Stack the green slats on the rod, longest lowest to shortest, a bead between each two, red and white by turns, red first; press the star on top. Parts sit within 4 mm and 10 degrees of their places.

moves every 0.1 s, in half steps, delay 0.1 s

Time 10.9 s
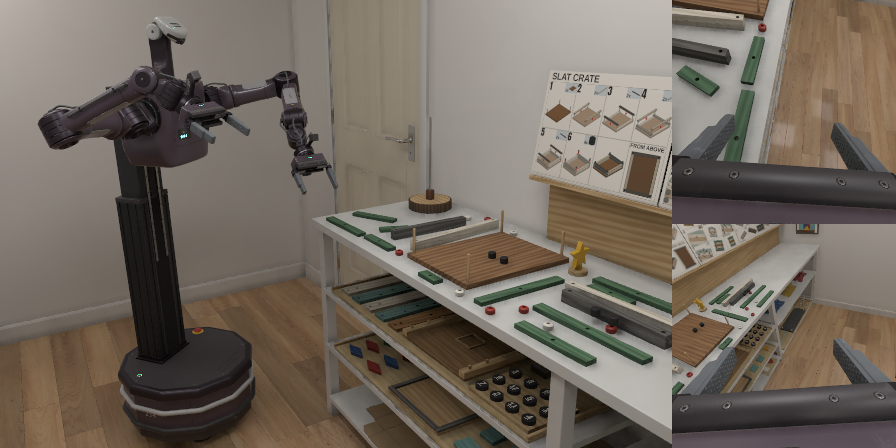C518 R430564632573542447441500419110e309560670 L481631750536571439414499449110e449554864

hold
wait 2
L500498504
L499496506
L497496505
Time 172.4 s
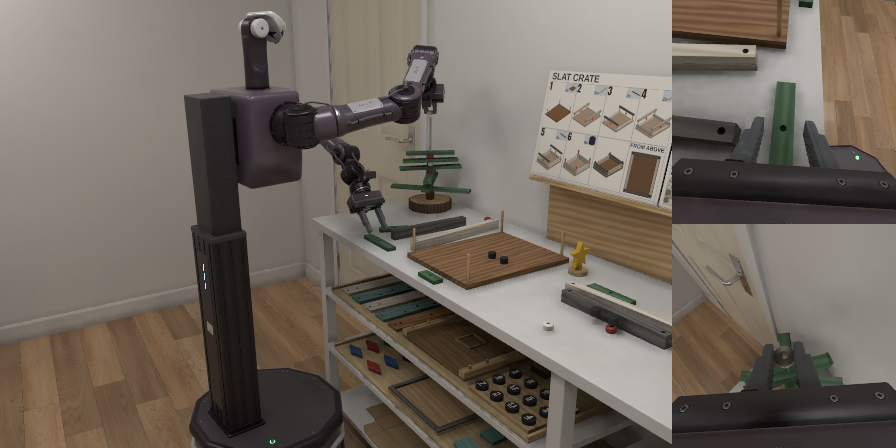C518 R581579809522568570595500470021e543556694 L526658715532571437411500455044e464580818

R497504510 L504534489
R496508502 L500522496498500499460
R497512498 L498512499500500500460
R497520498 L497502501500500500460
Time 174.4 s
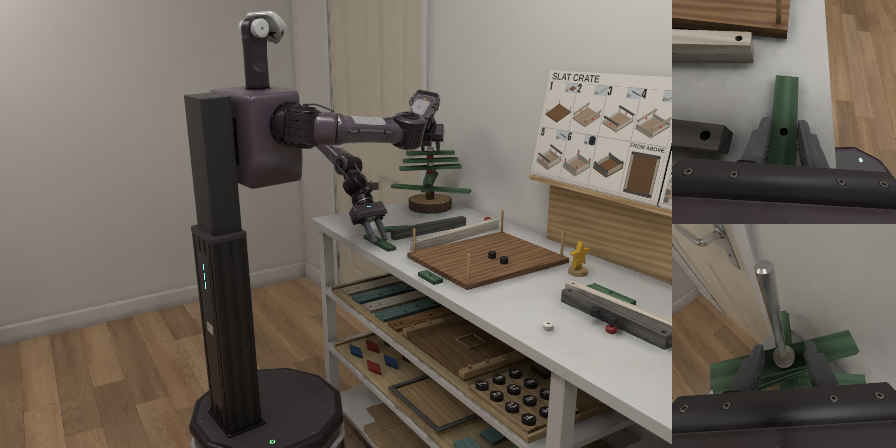C518 R581612811522567571596500470044e544574690 L527666713532571437411500455029e465585814

hold
hold
R494490490
R490478476 L498496499
R485462457 L498484499
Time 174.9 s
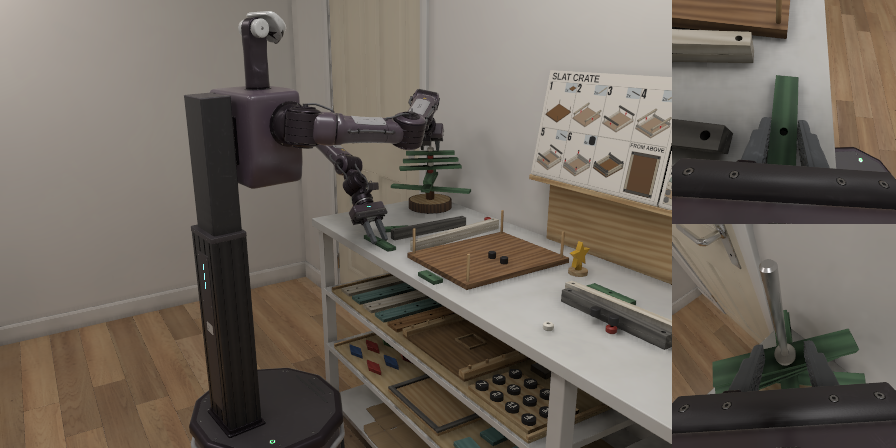C518 R581611809522567571596500471044e545574689 L527666713532571437411500455029e466585814

R482454442 L500466500
R491466435500504500500 L502438505501498498500
R506492437499508502500 L505414512500496500500
R527528440497512501500 L516406532500488500500
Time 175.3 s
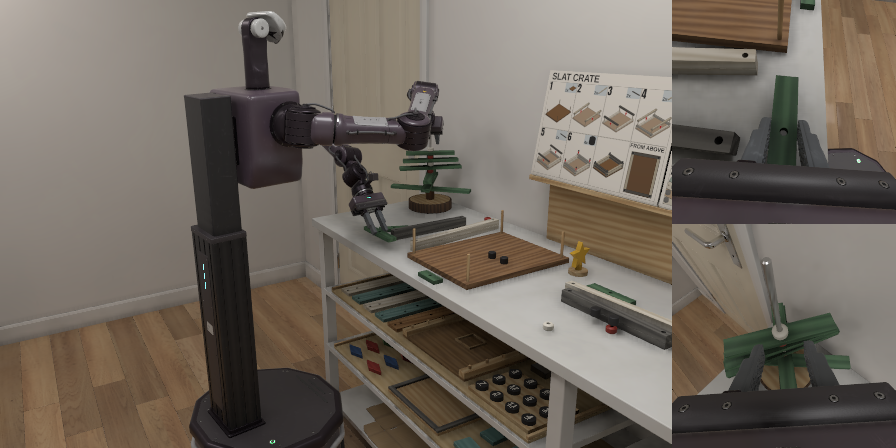C518 R579603797524567571595500468044e547573678 L527656714533571437411500454029e465581815

R545556445497514501500 L527412554500482500500
R551568446497516501500 L533416567500478500500
R554568445497518501500 L536418571500476500500
R555570444499520502500 L536418571500476500500e472454525
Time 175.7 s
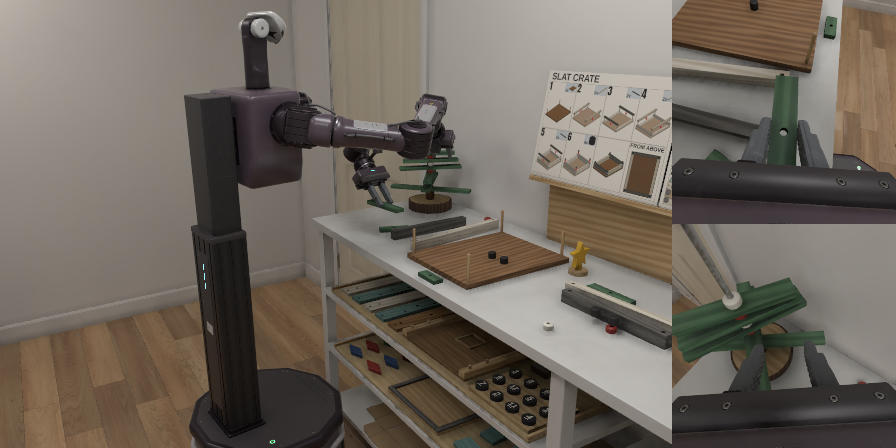C518 R589616784531568566591500458044e546577668 L534636726541571443419500442029e460571822

R555570444500520500500 L534418570500476500500e472450521
R553570443498518499500e494520478 L536420571500476500500e475458516
R553572443497518501500 L536420571500476500500e476464514
R556566446499518502500 L537418572500476500500
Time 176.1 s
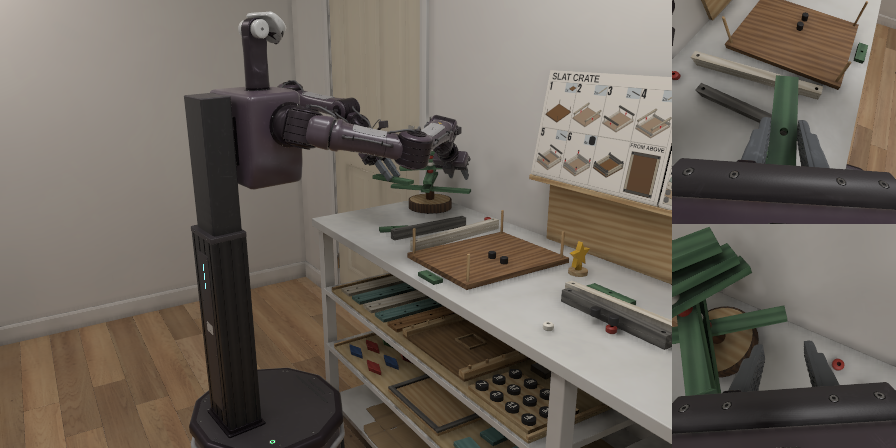C518 R602631772540569560584500445044e545582661 L542619742551571451431500428029e454561827

R552572444497520501500 L535422573500476500500
R550564448498518499500 L535420573500474500500
R543556453500516500500 L535420573500474500500
R531540465500512500500 L534418574501476498500
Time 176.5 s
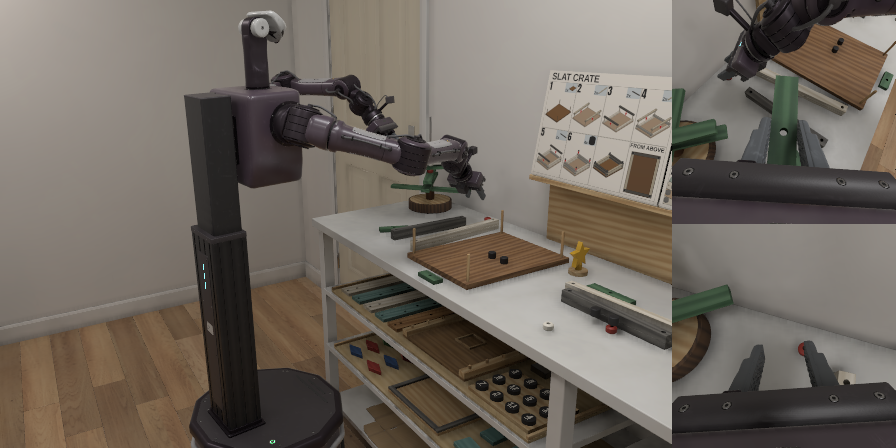C518 R614647760547570554575500434044e543586658 L551601758559571461446499416029e449553829

R519524479500506500500 L534420574501476498500
R507510492 L535426580500474500500
R498500499498502499500 L540434584502474501500
L541446590502474501500
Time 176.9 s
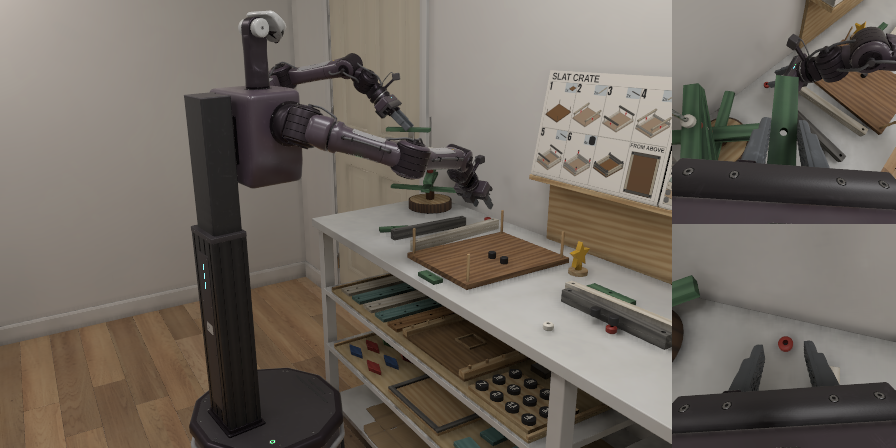C518 R618652756549570552572500431044e543588658 L559585775566571473463499407029e447546828

R497496501500500500500 L544458594500474500500
L544472594501476498500
L539484589501478498500
L527492566501482498500
